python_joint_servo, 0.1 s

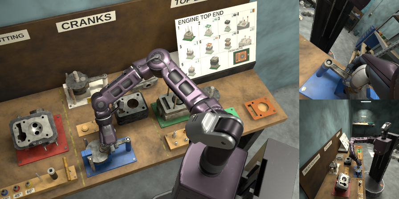R joints 93 37 -113 96 129 -64 -88, 411 -79 107, -1 -4 -100, -66 75 -2, 15, tips 12 26 104, 19 52 105, 5 55 104, -9 36 47, -18 35 42. Torso joints 651. Base. Camera 103 353 1210, 20 -52 -83, -91 -42 4
arm.servo_j([1.621, 0.643, -1.978, 1.667, 2.256, -1.121, -1.542])
arm.gripper.move(0.015)
arm.move_thumb(0.012, 0.026, 0.104)
arm.move_index(0.019, 0.052, 0.105)
arm.move_middle(0.005, 0.055, 0.104)
arm.move_ring(-0.009, 0.036, 0.047)
arm.move_little(-0.018, 0.035, 0.042)
torso.move(0.651)
base.move(0.000, 0.000, 0.000)

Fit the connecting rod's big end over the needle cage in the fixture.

arm.servo_j([1.613, 0.644, -1.979, 1.666, 2.250, -1.115, -1.546])
arm.gripper.move(0.000)
arm.move_thumb(0.015, 0.045, 0.098)
arm.move_index(0.017, 0.040, 0.101)
arm.move_middle(0.005, 0.048, 0.102)
